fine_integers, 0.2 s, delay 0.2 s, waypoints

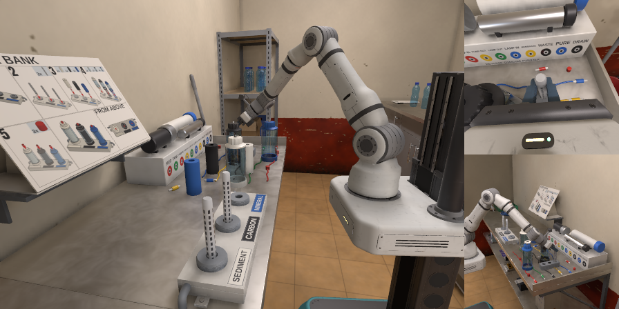R 559 -464 132, 76 -11 -64, -15 -99 0, 18. Base. Camera 431 832 413, 9 -95 -30, -100 -9 -3
55915,-46442,13189,27851,-2033,12948,1845,0,0,0

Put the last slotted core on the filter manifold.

55929,-46448,15469,27937,-1943,12978,32,-45,3,7
